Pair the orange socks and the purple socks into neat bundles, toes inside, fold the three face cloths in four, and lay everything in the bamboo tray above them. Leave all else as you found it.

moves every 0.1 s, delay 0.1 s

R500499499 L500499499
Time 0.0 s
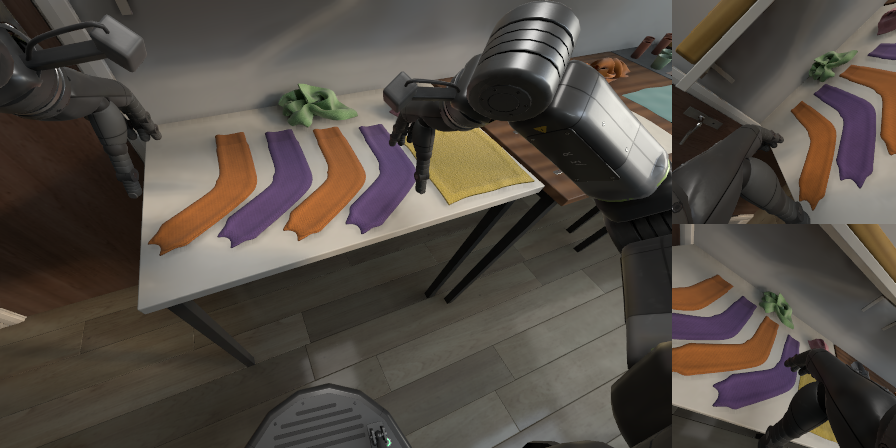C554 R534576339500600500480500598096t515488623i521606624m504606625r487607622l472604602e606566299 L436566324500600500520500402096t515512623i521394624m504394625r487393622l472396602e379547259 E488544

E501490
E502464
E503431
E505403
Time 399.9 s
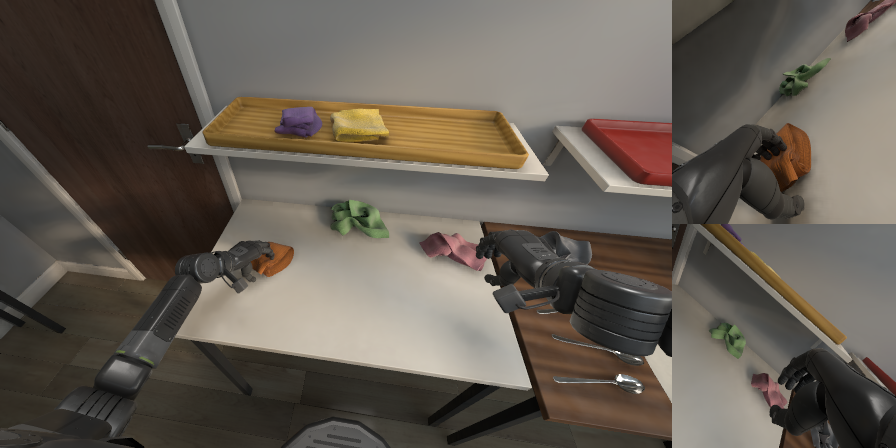C546 R573608326499594534497466594031t515524624i521569625m504569625r487570621l473571610e637552242 L444671369513597521450524417068t515495624i521412625m504412625r488411622l472410609e409624264 E508546

L500501500
hold
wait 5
L500500500499500501500t500494500i500506500m500505500r500505500l500505500
L500500501498500501500
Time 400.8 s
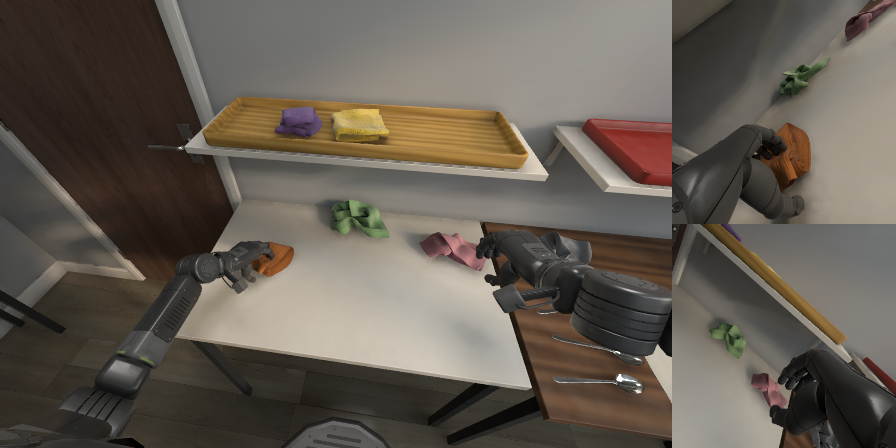C546 R573608326499594534497466594031t515524624i521569625m504569625r487570621l473571610e637552242 L445671369512597521450524417068t515494624i521412625m504412625r488412622l472410609e410624264 E508546

L501501502497500501500i500506500m500505500r500505500l500505500
L501501502497500502500t500495500i500505500m500505500r500505500l500505500
L501501502497500502500t500496500i500505500m500505500r500505500l500506500
L501501502497500502500t500496500i500505500m500505500r500505500l500505500
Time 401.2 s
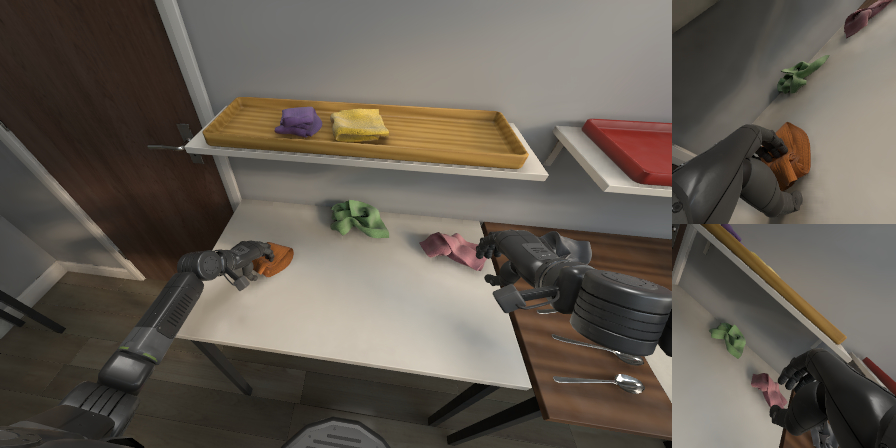C546 R573608326499594534497466594031t515524624i521569625m504569625r487570621l473571610e637552242 L445672369510598517449520416054t515487624i521419625m504418625r488418622l473418609e410624267 E508546

L501502502497500502500t500496500i500505500m500505500r500505500l500505500
L501502502497500502500t500496500i500505500m500505500r500505500l500505500
L500502501497500502500t500496500i500505500m500505500r500505500l500505500
L500503501496500502500t500496500i500505500m500505500r500505500l500505500
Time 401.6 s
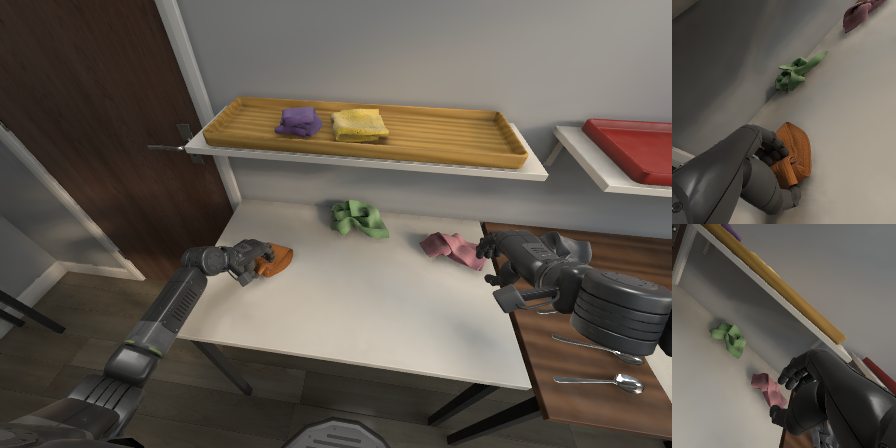C546 R573608326499594534497466594031t515524624i521569625m504569625r487570621l473571610e637552242 L445672370508599514449516416044t515483624i521425625m504423625r488424622l472425609e411624269 E508546

L500503501496500502500t500496500i500505500m500505500r500505500l500505500
L500503501496500502500t500496500i500505500m500505500r500505500l500505500
Lt500496500i500505500m500505500r500505500l500505500
Lt500496500i500505500m500505500r500505500l500505500
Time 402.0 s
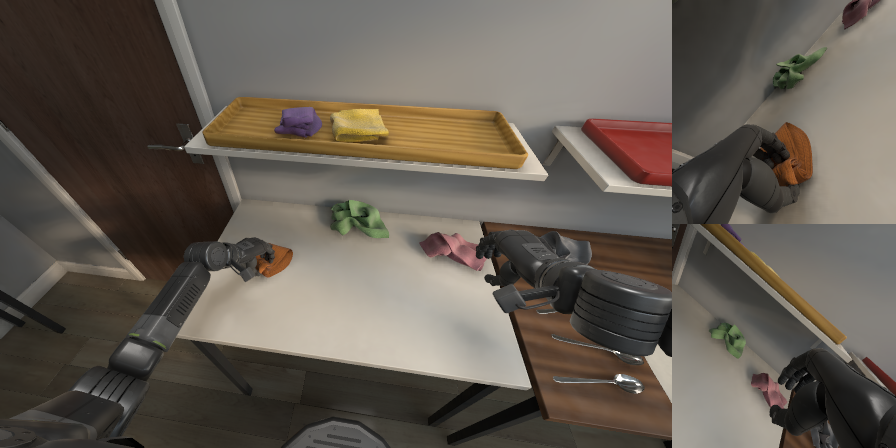C546 R573608326499594534497466594031t515524624i521569625m504569625r487570621l473571610e637552242 L446672371506599510448512415035t515478624i521429625m504428625r488430622l472431609e412623272 E508546

L498503498t500496500i500505500m500505500r500505500l500505500
Lt500495500i500505500m500504500r500505500l500505500
Lt500495500i500506500m500504500r500506500l500505500
Lt500495500i500506500m500504501r500506500l500505500
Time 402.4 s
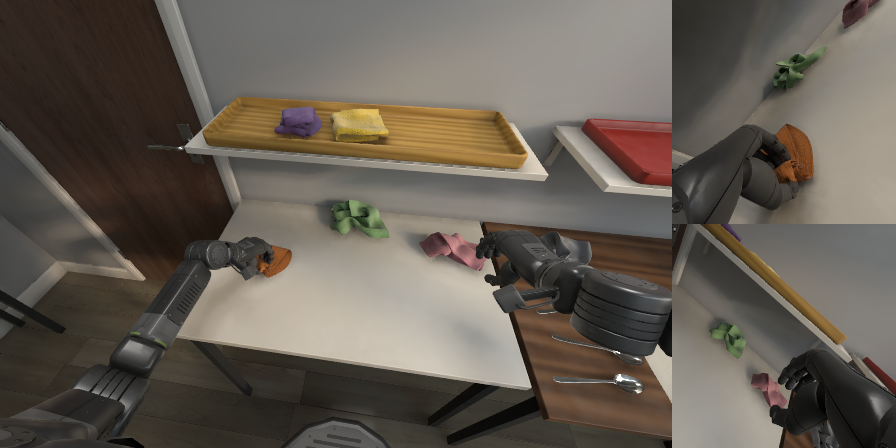C546 R573608326499594534497466594031t515524624i521569625m504569625r487570621l473571610e637552242 L446672371506599510448511415026t516474625i521434626m504433625r488436622l472437609e412623272 E508546

L499503499t499495500i500507500m500504501r500506500l500505500
L499502498t499495500i500507499m500505500r500506500l500505500
Lt500494500i500508499m500506500r500506499l500505500
L498503498t500493500i500508499m500505500r500506499l501505500
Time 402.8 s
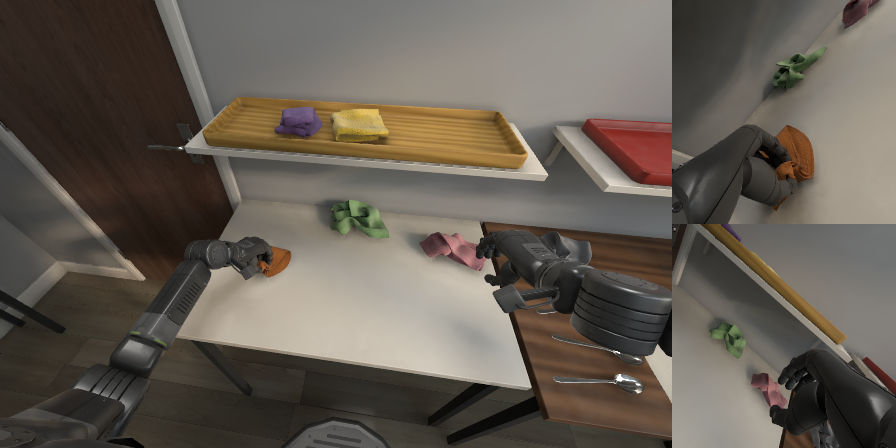C546 R573608326499594534497466594031t515524624i521569625m504569625r487570621l473571610e637552242 L446671371506599510448511415017t515470625i521439626m504438625r488442622l472443609e412623272 E508546

Lt500492499i500507499m500505500r500506499l501505500
Lt500491499i500503499m500506500r500505500l500505500
Lt500496499m500506500r500505500l500504500
Lm500506499r500506500
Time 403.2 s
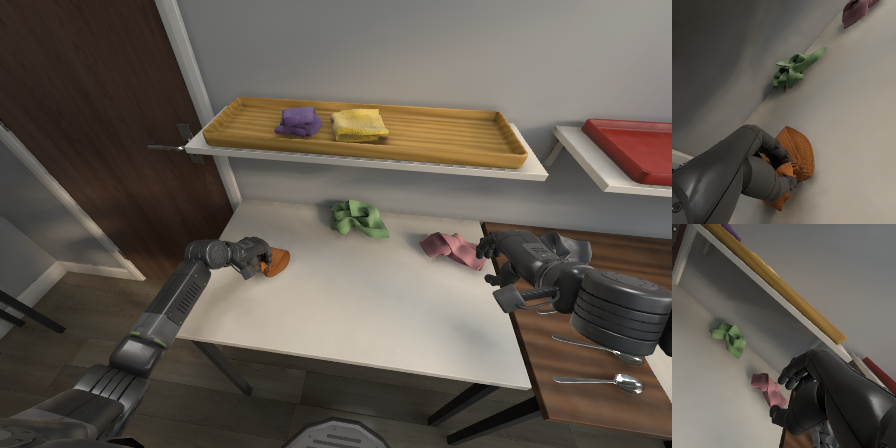C546 R573608326499594534497466594031t515524624i521569625m504569625r487570621l473571610e637552242 L446671371506599510448511415011t515467626i521441626m504442626r487448622l472449609e412623272 E508546

Lt500488497i499507498m500503498r500502499l500498500
Lt501476492i499512496m500505497
Lt503466486i499517493m501507496
Lt503466485i499518493m501509496
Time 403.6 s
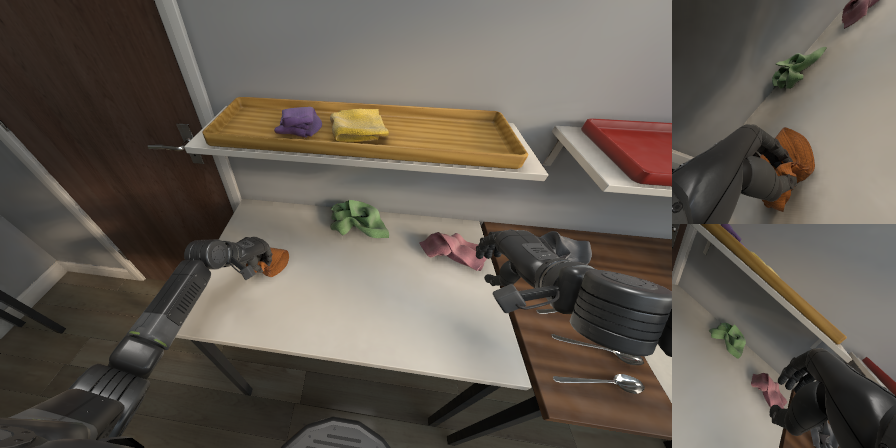C546 R573608326499594534497466594031t515524624i521569625m504569625r487570621l473571610e637552242 L446671371506599509448511415007t516465625i521442626m504443626r487449622l472449609e412623272 E508546

hold
hold
Li498519492
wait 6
L498497499501499499500
L498491498502499498500
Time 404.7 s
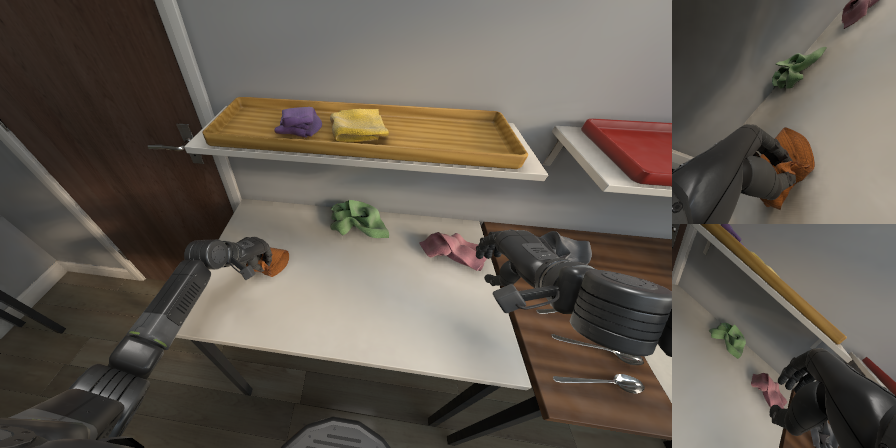C546 R573608326499594534497466594031t515524624i521569625m504569625r487570621l473571610e637552242 L446671371506599510449512415006t516464625i521442626m504443626r487449622l472448609e412623271 E508546

L498486497504499497500
L498482497505499497500
L498478497506499496500
L498476496507499496500
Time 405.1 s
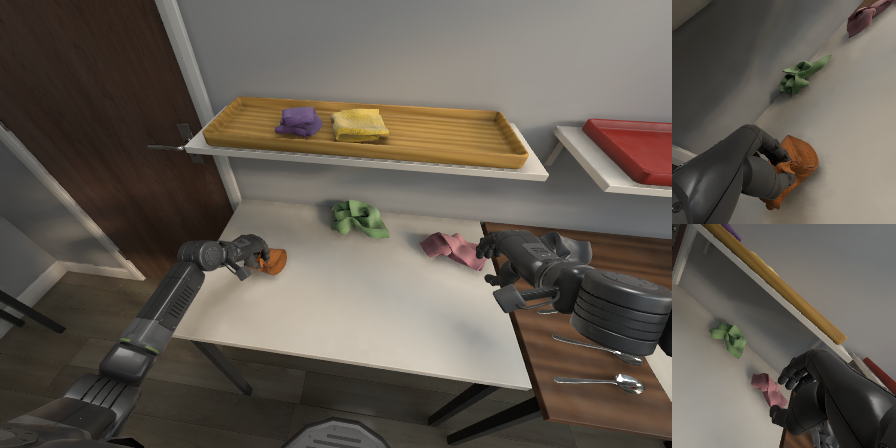C546 R573608326499594534497466594031t515524624i521569625m504569625r487570621l473571610e637552242 L445665370510598516450519415006t515463625i521442626m504443626r487449622l472448609e409623267 E508546

L498476495507499496500
L498476494507499496500
L498475493507498496500
L498476492507498496500
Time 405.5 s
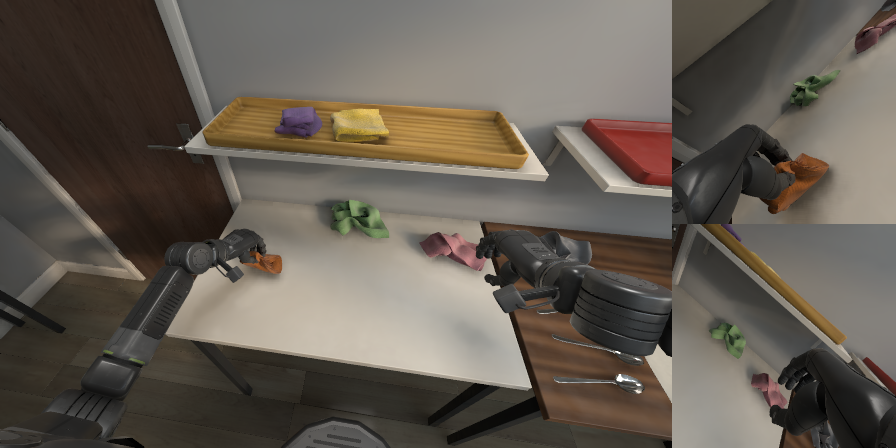C546 R573608326499594534497466594031t515524624i521569625m504569625r487570621l473571610e637552242 L445655368515596526453529417006t515463625i521442626m504442626r487449622l472448609e406623262 E508546

L497476491507498496500
L498477491507498496500
L498479492507498496500
L498481492506498497500
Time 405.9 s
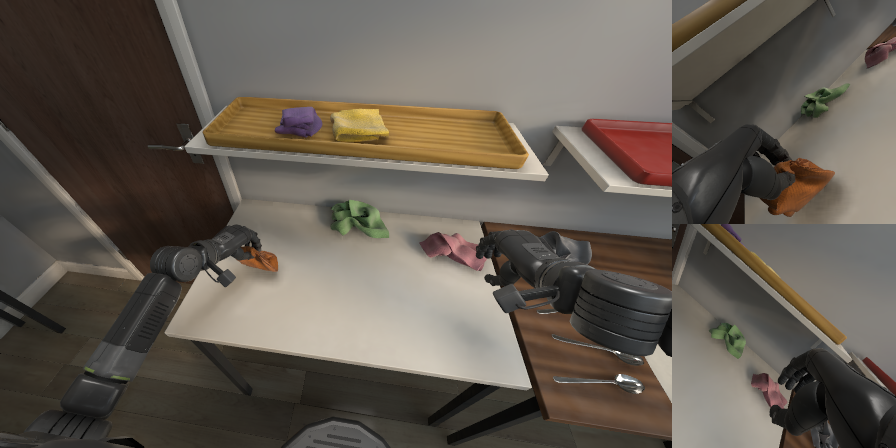C546 R573608326499594534497466594031t515524624i521569625m504569625r487570621l473571610e637552242 L444646365519592535457540419006t515463625i521441626m504442626r487449622l472448609e404624255 E508546

L498484492505498497500
L498486493505498497500
L499492495m500511495
L499496498
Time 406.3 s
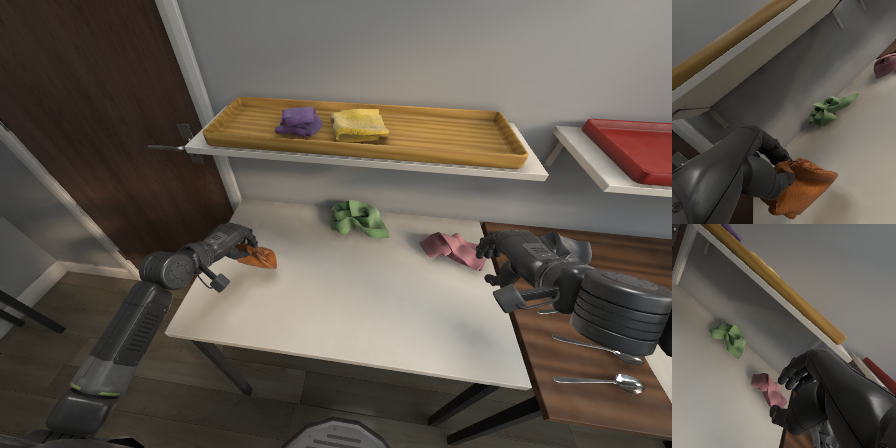C546 R573608326499594534497466594031t515524624i521569625m504569625r487570621l473571610e637552242 L443641363521589541461546420006t515462625i521441626m504442627r487449622l472448609e404624251 E508546

hold
Lr500502500
hold
hold
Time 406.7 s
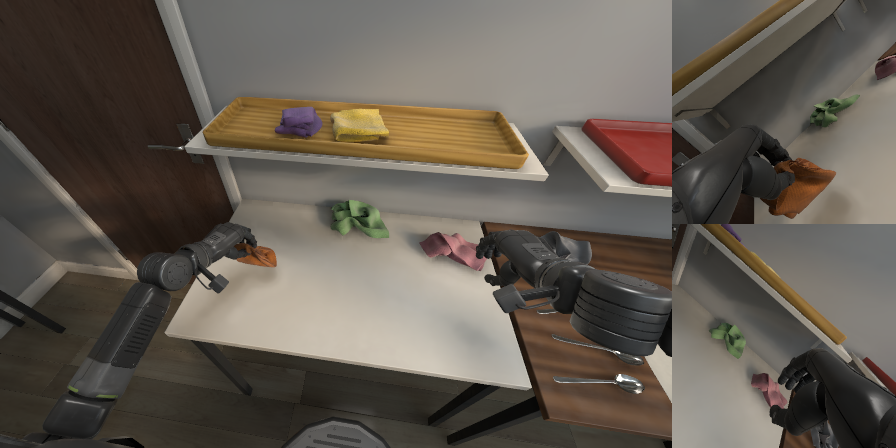C546 R573608326499594534497466594031t515524624i521569625m504569625r487570621l473571610e637552242 L443641363521589541461546420006t515462625i521441626m503442627r487449622l472448609e403624251 E508546

hold
L500500500
hold
hold
hold
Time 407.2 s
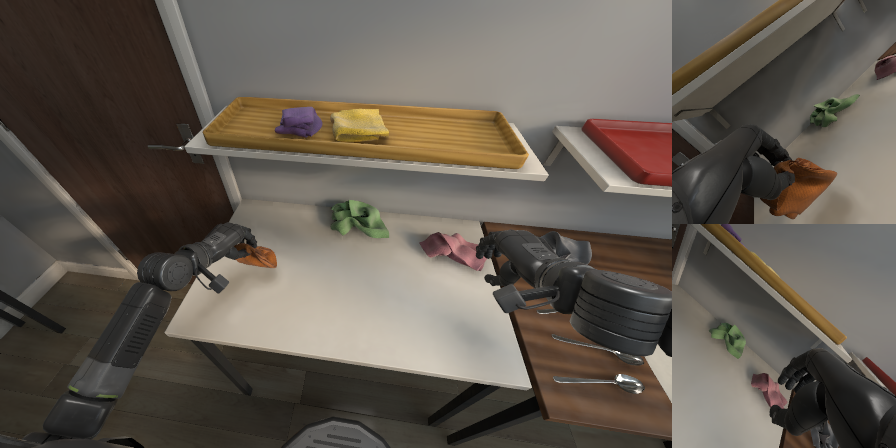C546 R573608326499594534497466594031t515524624i521569625m504569625r487570621l473571610e637552242 L443641363521589541461546420006t515462625i521441626m503442627r487450622l472448609e404624251 E508546

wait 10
L499490499501499500500
L499481499502498500500e504502499
L499473498502497499500e504502501
L498470498502497499500e502501502
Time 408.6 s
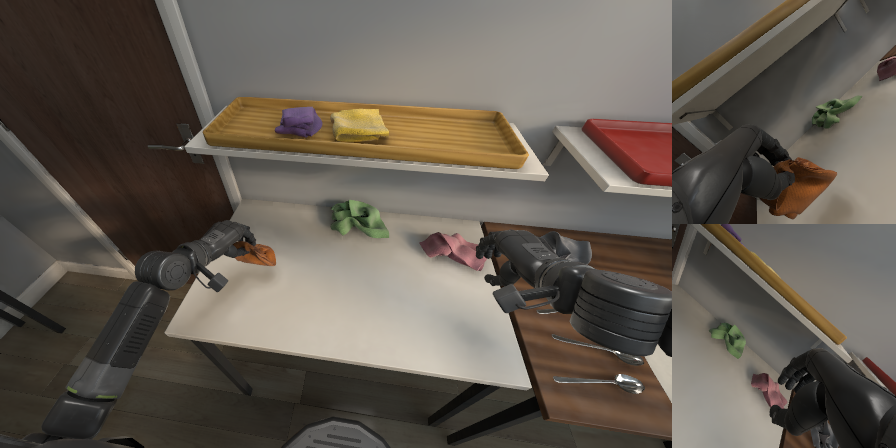C546 R573608326499594534497466594031t515524624i521569625m504569625r487570621l473571610e637552242 L443637362520588543462547420006t515462625i521441626m503442627r487450622l472448609e405624251 E508546

L498467499502498499500e500500504
L498466499502498499500e499499507
L498464499502497499500
L498463500502497499500
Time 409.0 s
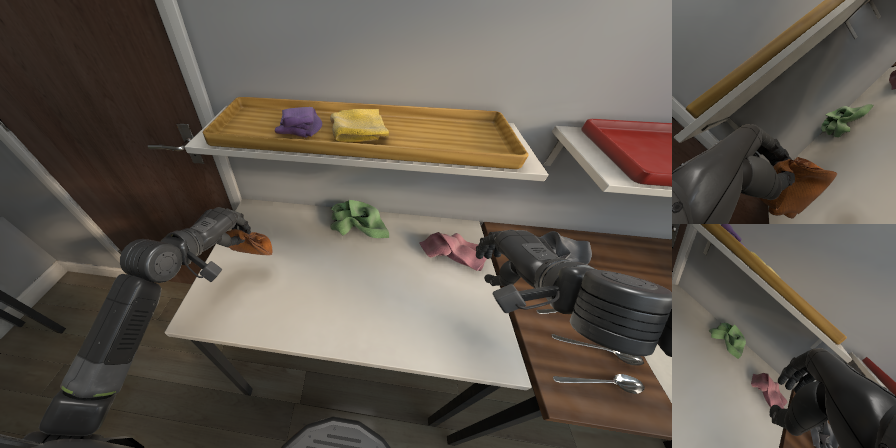C546 R573608326499594534497466594031t515524624i521569625m504569625r487570621l473571610e637552242 L443624362520587545465550420006t515462624i521441626m503442627r487450622l472448609e404624253 E508546

L498460500502497499500
L498459500502497499500
L497457500502496499500
L497455501502496500500
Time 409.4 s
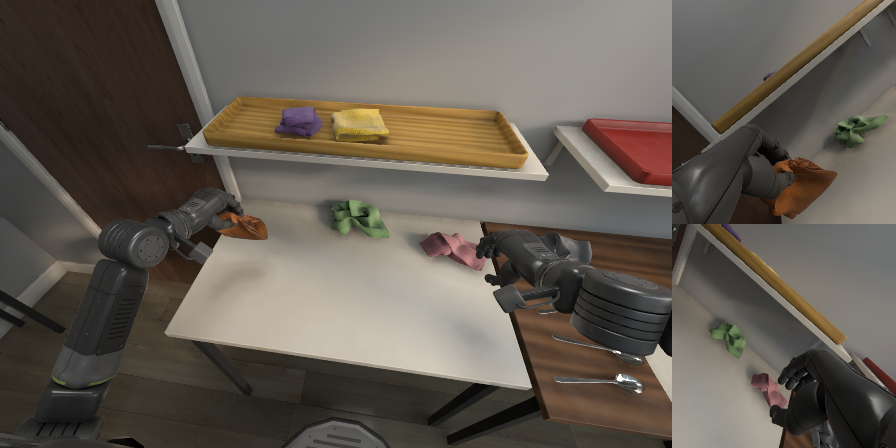C546 R573608326499594534497466594031t515524624i521569625m504569625r487570621l473571610e637552242 L442608362519585549469552420006t515462624i521441626m503442627r487449622l472448609e403622259 E508546

L498453502502496500500
L498451503502496500500
L499450504501497499500e498483536
L499448505501497499500
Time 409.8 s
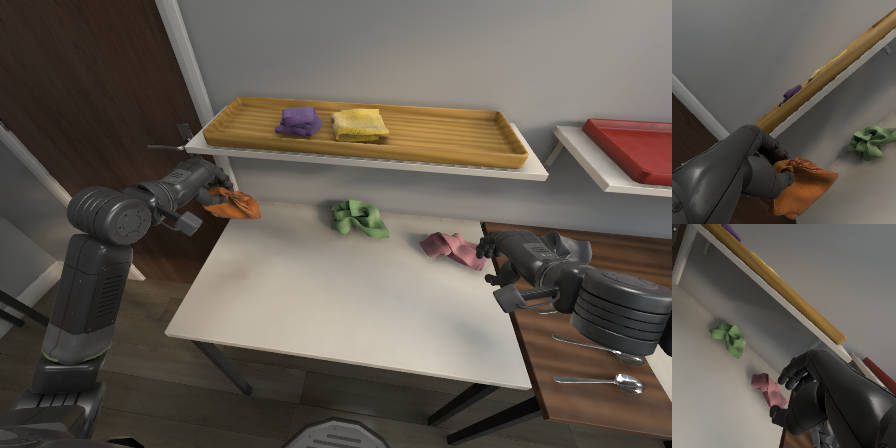C546 R573608326499594534497466594031t515524624i521569625m504569625r487570621l473571610e637552242 L441590363516584552474554420006t514462624i521441626m503442627r487449622l472448609e401616272 E508546

L499449506501497499500
L499451507501496500500
L498454508502496500500
L499458510502496499500
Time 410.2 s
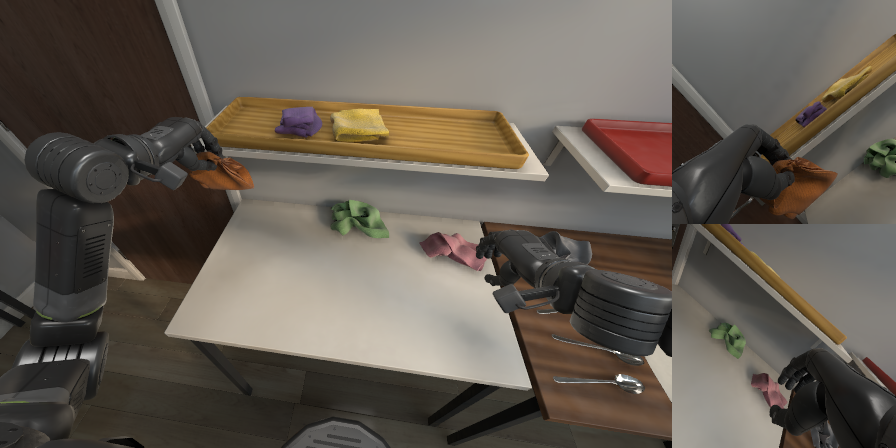C546 R573608326499594534497466594031t515524624i521569625m504569625r487570621l473571610e637552242 L440570365514583553478555420006t514462624i521441626m503442627r487449622l472448609e400606286 E508546

L500461517501497499500
L502463524501497500500
L503465534501497500500
L505469541502497500500
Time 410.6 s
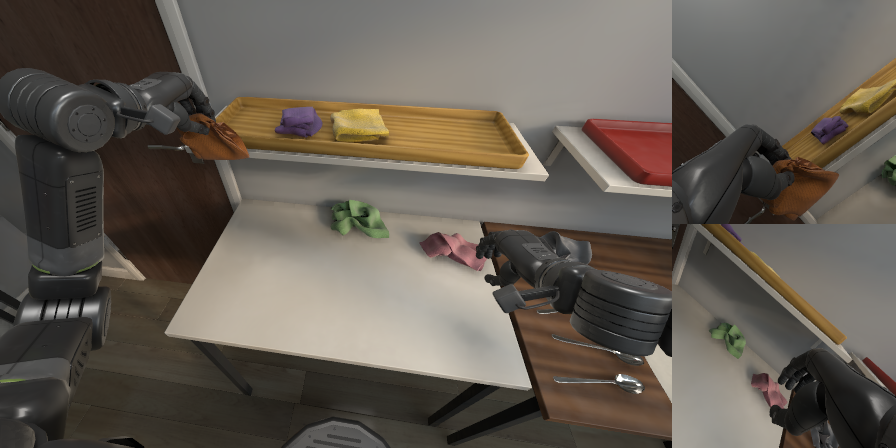C546 R573608326499594534497466594031t515524624i521569625m504569625r487570621l473571610e637552242 L441556373512583555481556419006t514462624i521441626m503442627r487449622l472448609e403594299 E508546

L505475545
L506482546502498500500
L505491544
L505497543
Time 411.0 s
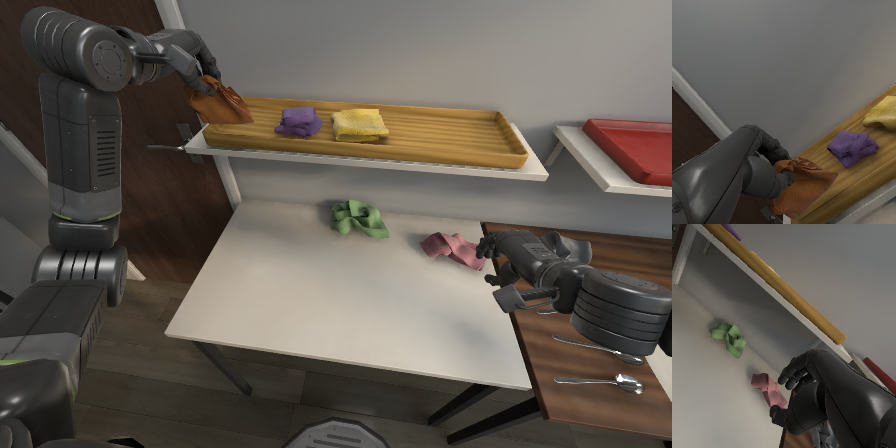C546 R573608326499594534497466594031t515524624i521569625m504569625r487570621l473571610e637552241 L443547391511582556484557419006t514462624i521441626m503442627r487449622l472448609e410585309 E508546

L505501542501499499500
L505502542
L505504540501499500500
L504504539
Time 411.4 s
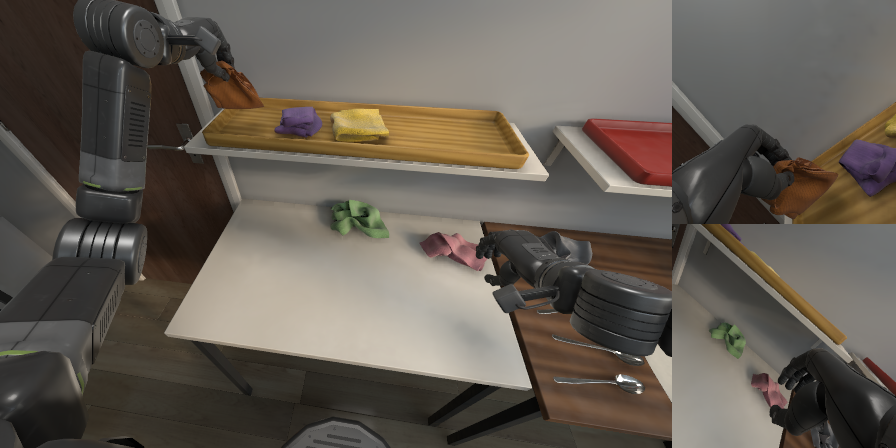C546 R573608326499594534497466594031t515524624i521569625m504569625r487570621l473571610e637552241 L445547407511582556485557419006t514462624i521441626m503442627r487449622l472448609e417579314 E508546

L504505536501499500500
L504505532
L504509528
L503513525
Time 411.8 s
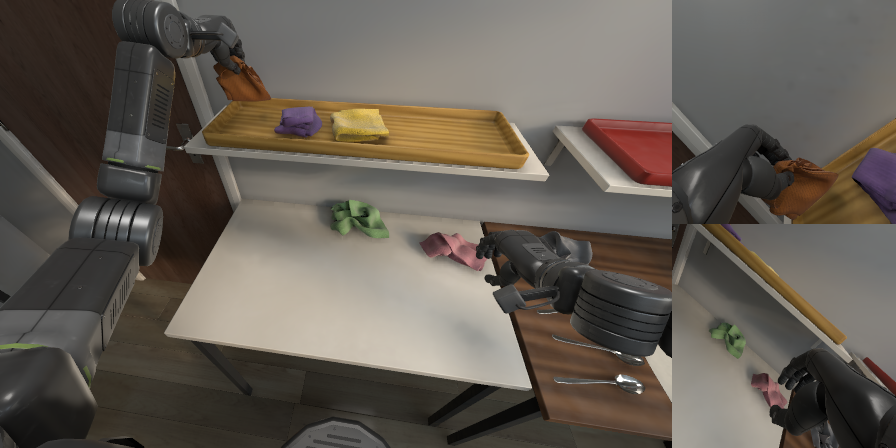C546 R573608325499594534497466594031t515524624i521569625m504569625r487570621l473571610e637552241 L446549421510582556485557419006t514462624i521441626m503442627r487449622l472448609e423574318 E508546

L503517521
L502516517
L501511510
hold
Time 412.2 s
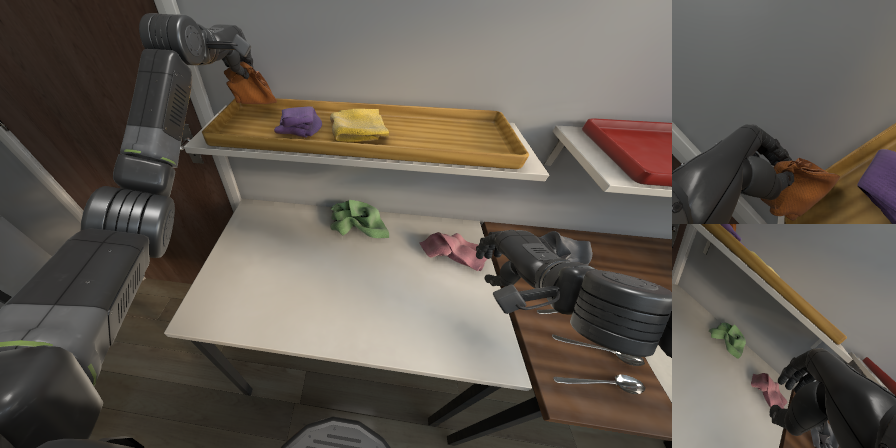C546 R573608325499594534497466594031t515524624i521569625m504569625r487570621l473571610e637552241 L448555430510582556485557419006t514462624i521441626m503442627r487449622l472448609e427573319 E508546

hold
hold
L499499499
hold
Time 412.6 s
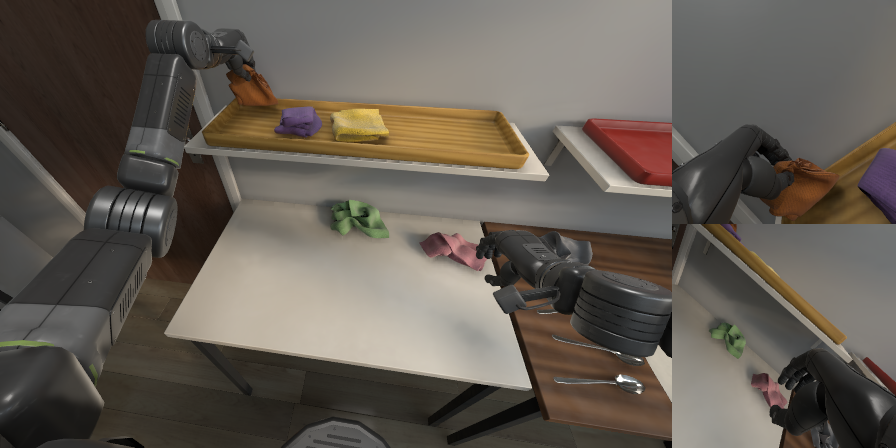C546 R573608325499594534497466594031t515524624i521569625m504569625r487570621l473571610e637552241 L448556430510582557486558419006t514462624i521441626m503442627r487449622l472448609e427573319 E508546

hold
L499502500500503500500
L498506502500505500500
L496509503500507500500
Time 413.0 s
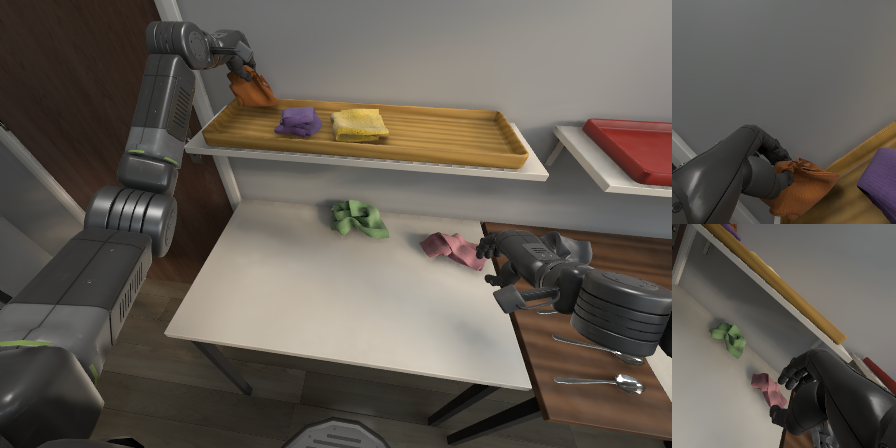C546 R573608325499594534497466594031t515524624i521569625m504569625r487570621l473571610e637552241 L447557431512582556483557420006t514462624i521441626m503442627r487449622l472448609e426573319 E508546

L495510502500507500500
L495510501500507500500
L497509500501506500500
L498509498
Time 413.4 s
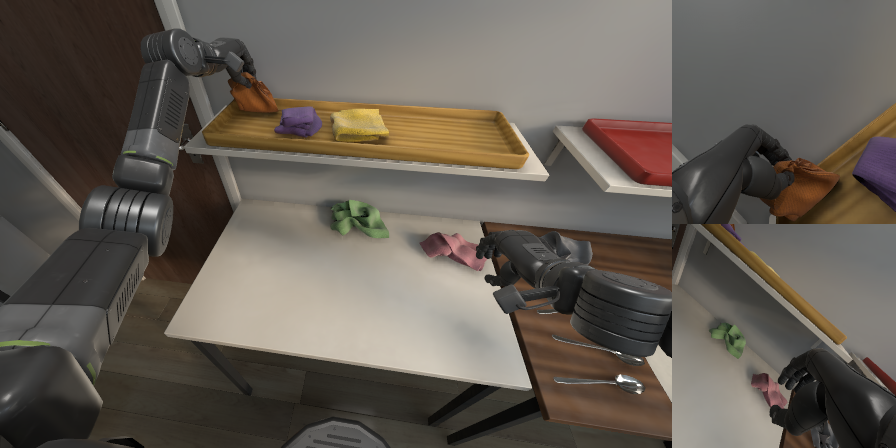C546 R573608325499594534497466594031t515524624i521569625m504569625r487570621l473571610e637552241 L446561432517582555475557422006t514462624i521441626m503442627r487449622l472448609e425573319 E508546

L499509495
L498508490
L498507486
L497507484499500500500
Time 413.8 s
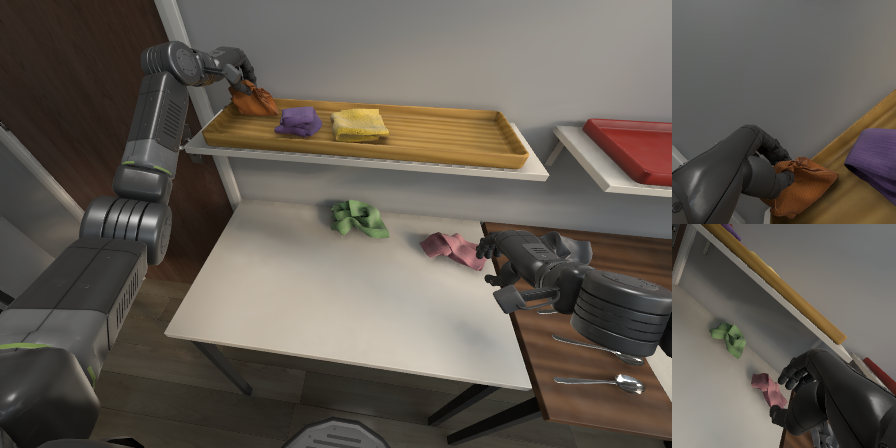C546 R573608325499594534497466594031t515524624i521569625m504569625r487570621l473571610e637552241 L446565429517582555475558422006t514462624i521441626m503442627r487449622l472448609e423578317 E508546

L497508485
L498508486
L498507487498500500500
L498507487
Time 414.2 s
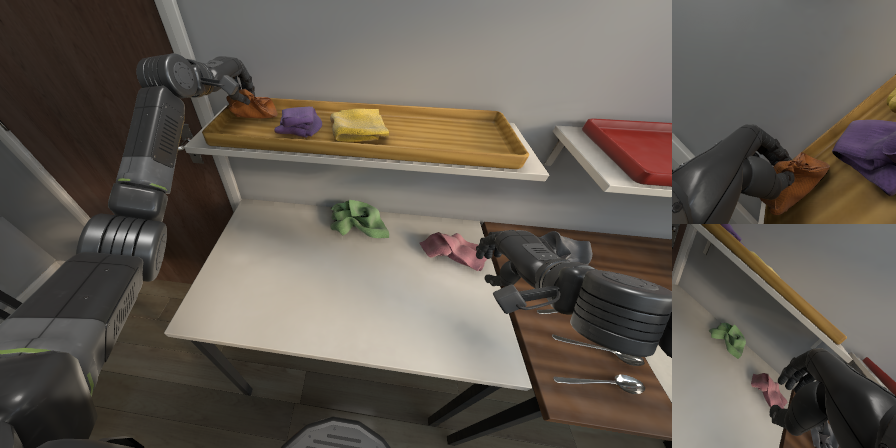C546 R573608325499594534497466594031t515524624i521569625m504569625r487570621l473571610e637552241 L445569424517583554474556421006t514462624i521441626m503442627r487449622l472448609e420583314 E508546

L499508488497500501500
L499508489497500501500
L499508490497501501500
L499507491497501501500
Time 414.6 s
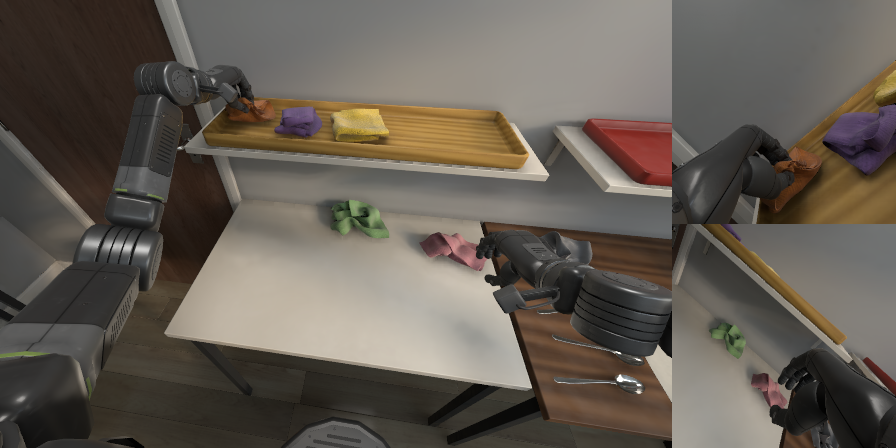C546 R573608325499594534497466594031t515524624i521569625m504569625r487570621l473571610e637552241 L445572420516585550474553419006t514462624i521441626m503442627r487449622l472448609e418586312 E508546

L499507492497500501500
L500506493497500501500
L500506494497500501500i499520492
L500503495
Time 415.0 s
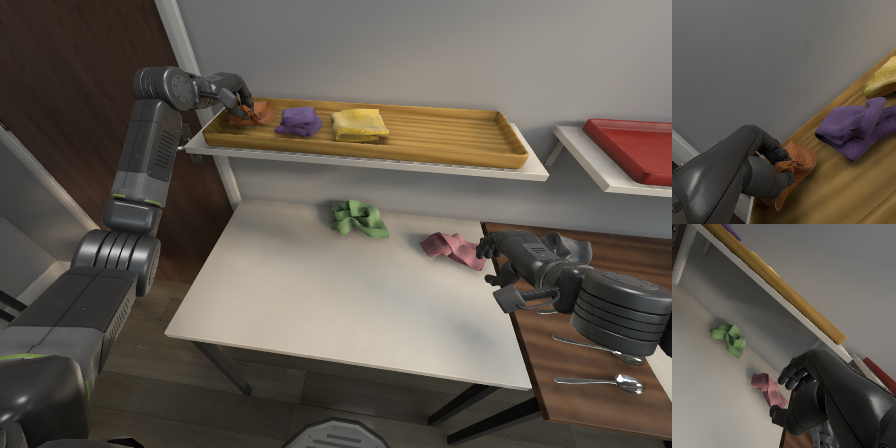C546 R573608325499594534497466594031t515524624i521569625m504569625r487570621l473571610e637552241 L445575417515587547473549417006t514462624i521441626m503442627r487449622l472448609e417587311 E508546

hold
Ll500501500
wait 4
L499498498
hold
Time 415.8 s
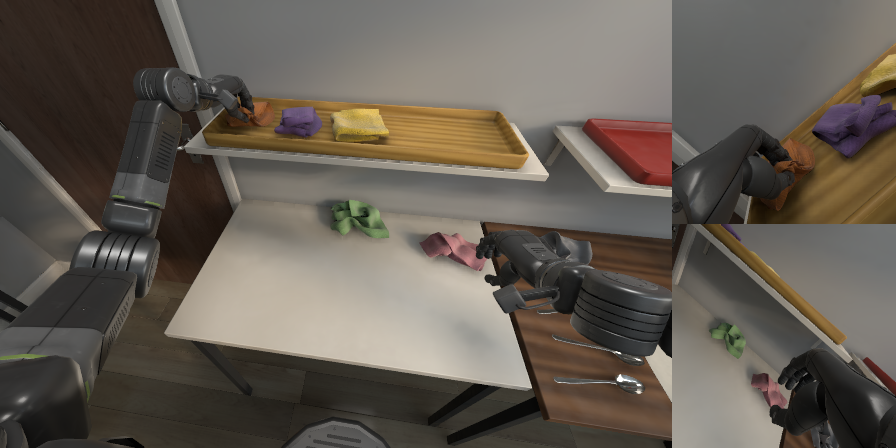C546 R573608325499594534497466594031t515524624i521569625m504569625r487570621l473571610e637552241 L445576416515587546472548417006t515462624i521441627m503442627r487449622l472449609e417587311 E508546

hold
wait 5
L499498498498500500500
L499497498497500501500t503478490i499514494m501506496r500497500l500495500
L499496498496500501500t501497497i499500498m501496498r500488500l499489501
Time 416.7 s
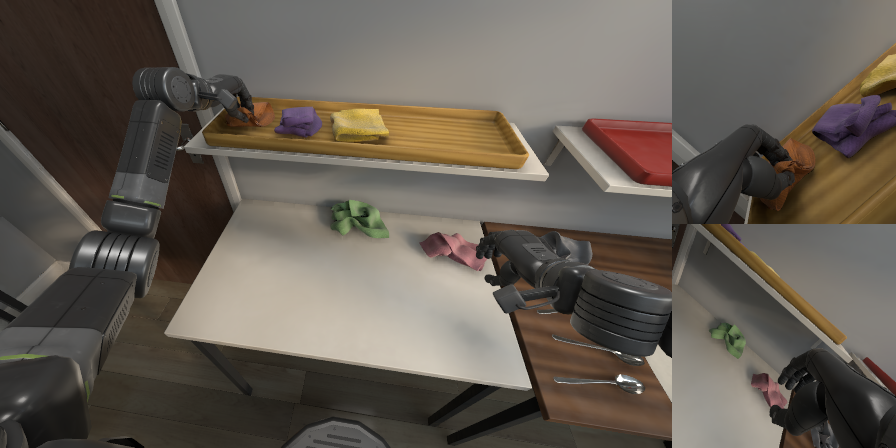C546 R573608325499594534497466594031t515524624i521569625m504569625r487570621l473571610e637552241 L445575416515588545472547416006t515462624i521441626m503442627r487449622l472449609e417586311 E508546

L499496497497500501500t500512500i500490499m501490499r500484500l500482500
Lt500515500i500489499m501489499r501488499l500487500
Lt501515501i500490500m500491500r501492499
Lt500507500i500496500m500496500r501494499l501494499
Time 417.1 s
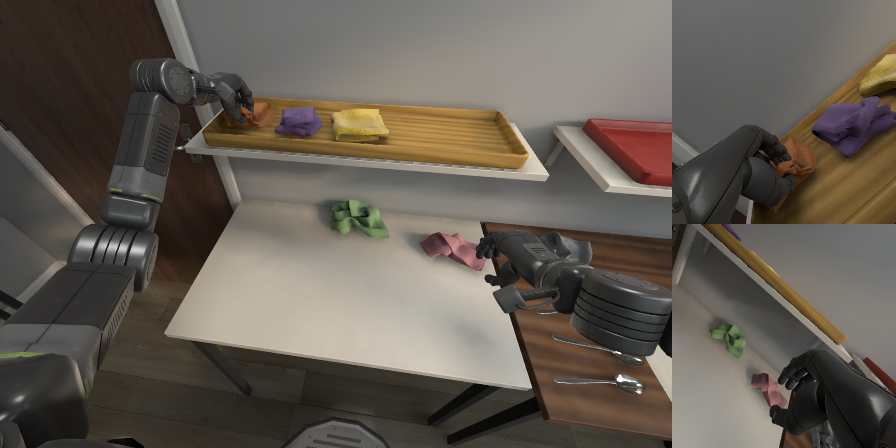C546 R573608325499594534497466594031t515524624i521569625m504569625r487570621l473571610e637552241 L444575415514590542472544415027t515474624i521432625m504431625r487434622l472432610e417585312 E508546

Lt500501500r500496500
Li500501500m500501500
Ll500499500
L500499499
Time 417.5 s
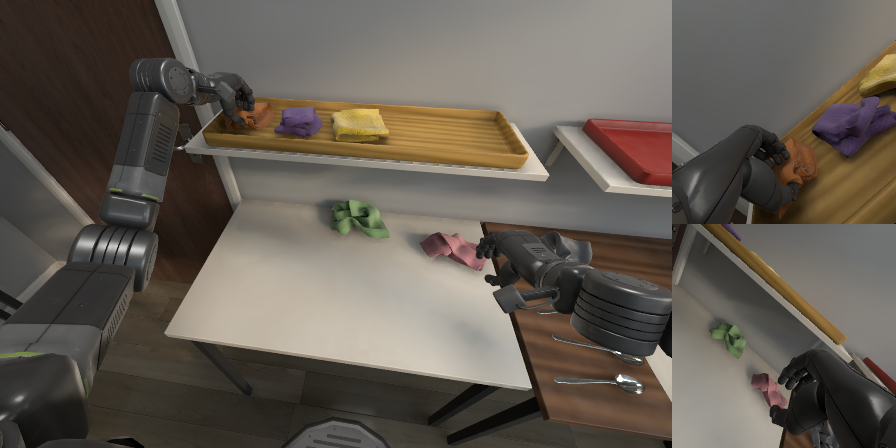C546 R573608325499594534497466594031t515524624i521569625m504569625r487570621l473571610e637552241 L445575416514590542472544415032t515477624i521430625m504430625r488429622l472427609e417585312 E508546

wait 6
L498498495497500501500
L497497491495499502500
L496496488494499502500
L496496487494500502500
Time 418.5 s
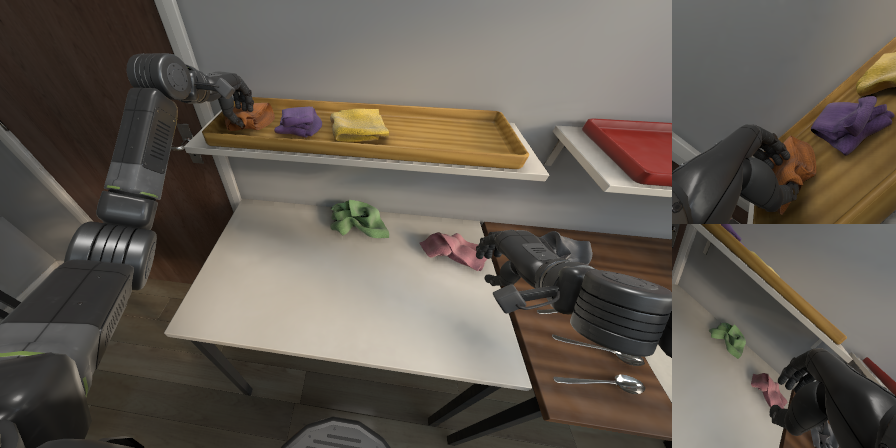C546 R573608325499594534497466594031t515524624i521569625m504569625r487570621l473571610e637552241 L444574413512592537472539412032t515477624i521430625m504430625r488429622l472427609e416584312 E508546

L496494487494500502500
L496492486495500501500
L496490486496500501500
L496488485
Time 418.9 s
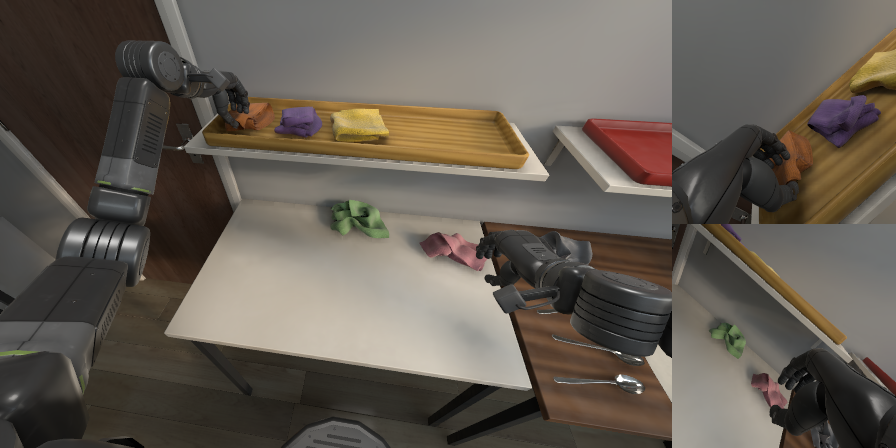C546 R573608325499594534497466594031t515524624i521569625m504569625r487570621l473571610e637552241 L442572408510595531471532410032t515477624i521430625m504430625r488429622l472427609e414582312 E508546

L497486486498500501500
L497486487
L498485487
L499485488
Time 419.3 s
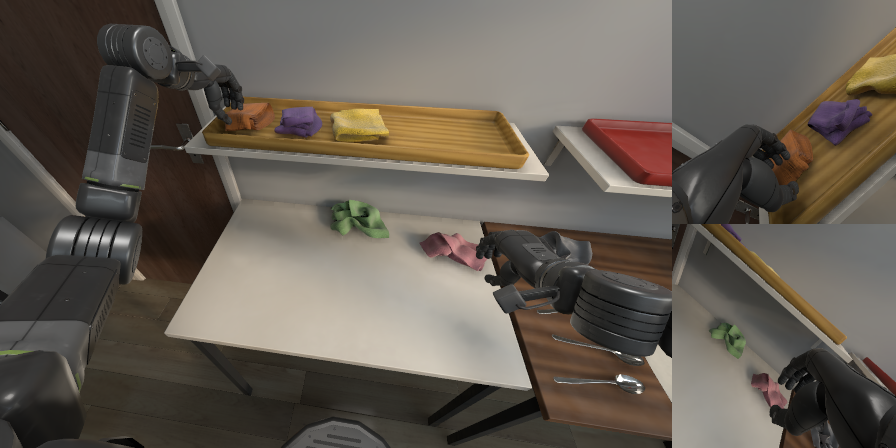C546 R573608326499594534497466594031t515524624i521569625m504569625r487570621l473571610e637552241 L441567403509595529471530409032t515477624i521430625m504430625r488429622l472427609e412580312 E508546

L500484489
L501485489
L502485490
L502487491
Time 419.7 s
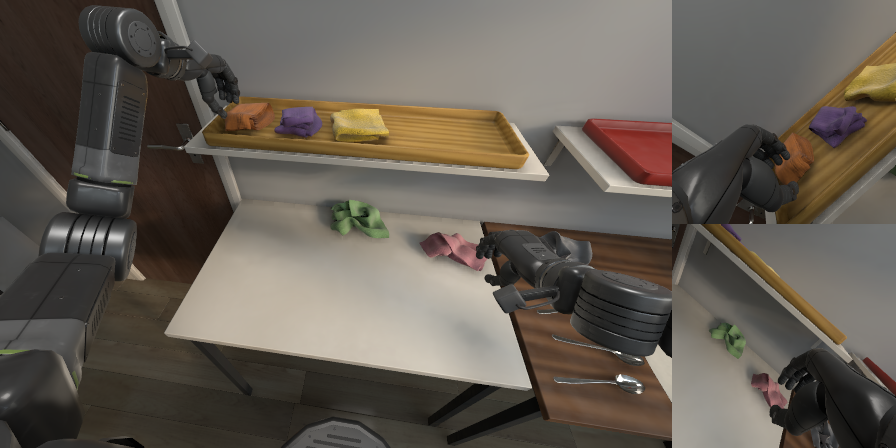C546 R573608326499594534497466594031t515524624i521569625m504569625r487570621l473571610e637552241 L442561399509595529471530409032t515477624i521430625m504430625r488429622l472427609e412578312 E508546

L502487493
L502489494
hold
L501497497
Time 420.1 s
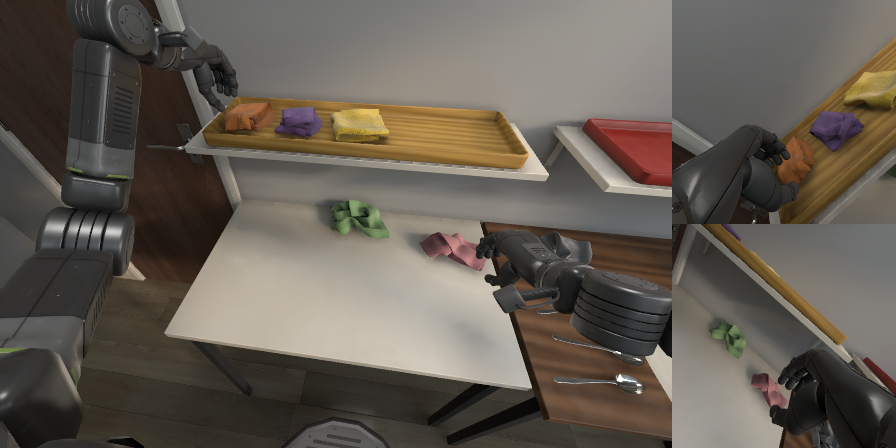C546 R573608326499594534497466594031t515524624i521569625m504569625r487570621l473571610e637552241 L443558397509595529471530409032t515477624i521430625m504430625r488429622l472427609e412577313 E508546

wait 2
L499499499
R499498499501499500500t500495500i500505500m500505500r500505500l500505500 L500499493500501500500t500504500i500496500m500496500r500496500l500496500
R498496499502497500500 L502500483501501499500
R497493500502494500500t500496500 L504501473502502499500
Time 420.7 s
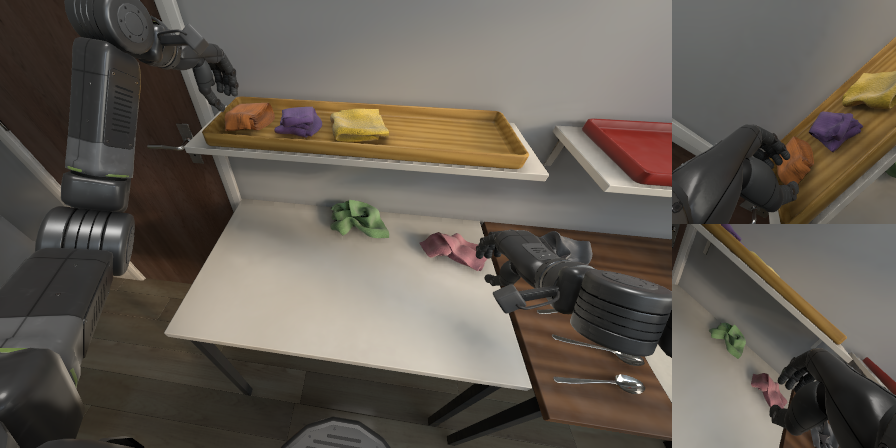C546 R573608326499594535496465594035t515522624i521572625m504572625r487573621l473574610e637552241 L443558395509595529470530410036t515479624i521428625m504428625r487427622l472425609e411578312 E508546

R495492500503492500500r500501500 L505502467503502499500
R495491500503492501500 L505503464502502499500
R495491501504491501500 L507505462502502499500
R495490502504490501500 L509507463502503499500
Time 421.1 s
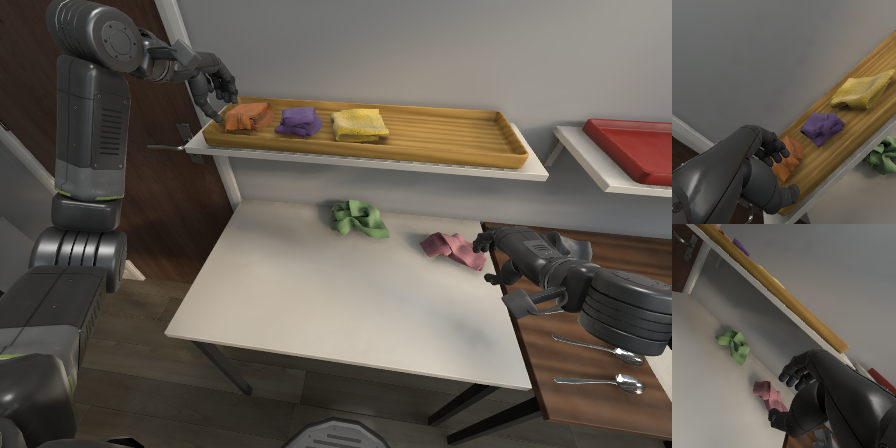C546 R571605326495593537487462592040t515519624i521574625m504574625r487575621l473576610e638552237 L445559383512594532468534411040t515481624i521426625m504426625r487425622l472423609e406585307 E508546

R494490502504490501500 L510509465502503499500
R494490502504489501500 L512511467501503499500
R495490502505489501500 L514513471501503499500
R495490502505489501500 L516515476
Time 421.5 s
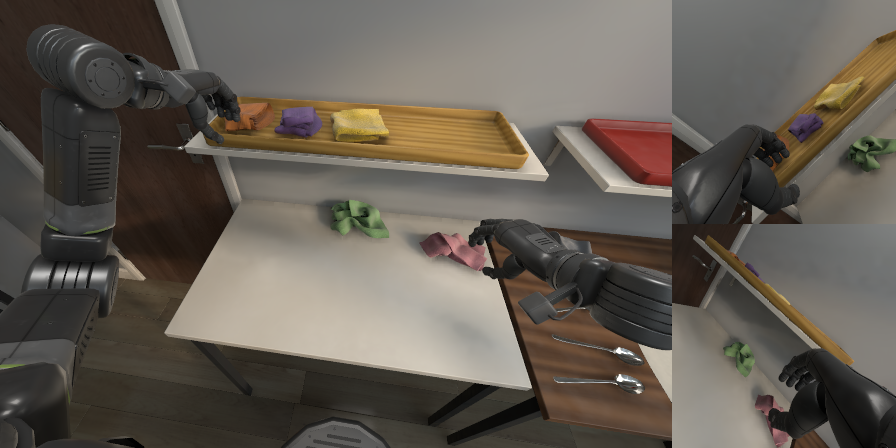C546 R569601328488590541474457587040t515519624i521574625m504574625r487575621l473576610e638552234 L450563370514593534466537414040t515481624i521426625m504426625r487425622l472423609e403592301 E508546

R495490503505489502500 L517517480500503500500
R495490504504488502500 L518521482500503500500
R496491505504488502500 L518526483500503500500
R496491506504488502500 L518529485500502500500
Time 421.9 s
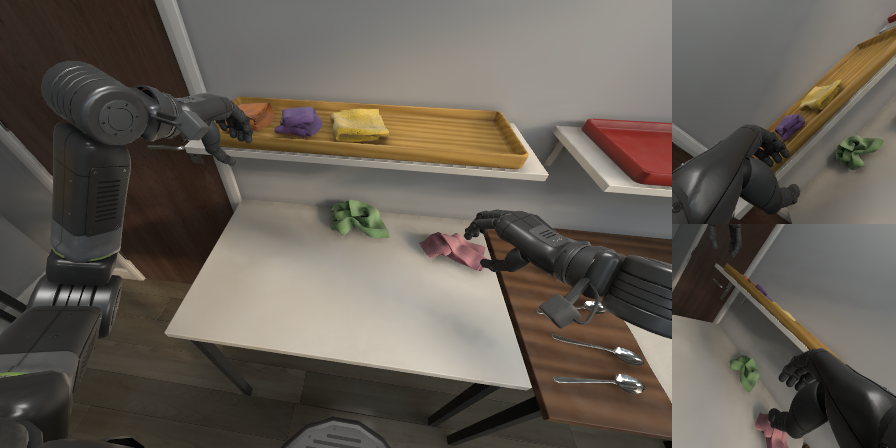C546 R566598329479587544462451579040t515519624i521574625m504574625r487575621l473576610e638552233 L456570362515593535463538415040t515481624i521426625m504426625r487425622l472423609e404599296 E508546

R496492506504489503500 L517530487500502500500e506523483
R495492505503489503500e499494506 L516531489500502500500e506523483
R496493505503490502500e498488508 L515531491500502500500e505521482
R497492507504492502500e497480511 L514530492499502500500e504518483
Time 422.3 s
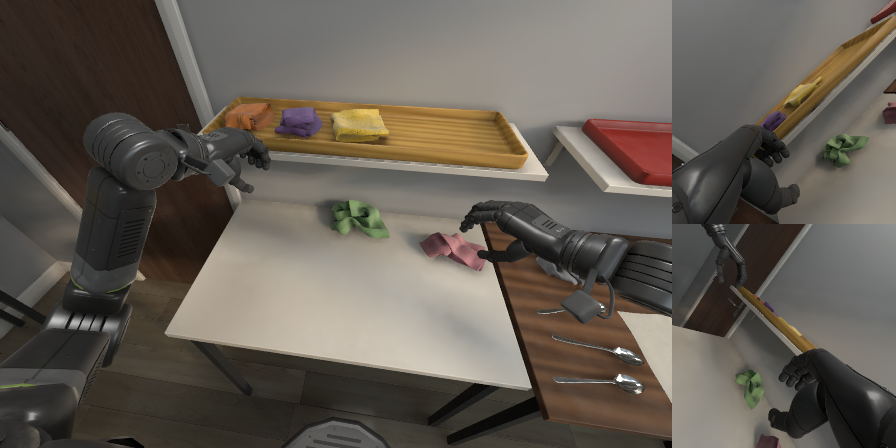C546 R564595332469584544453446570040t515519624i521574625m504574625r487575621l473576610e638549235 L463583358516593534460538416040t515481624i521426625m504426625r487425622l472423609e406608290 E508546

R498492507504493502500e495473514 L512526494499502500500
R499495503502494501500e496477509 L509519496
L504510497
hold
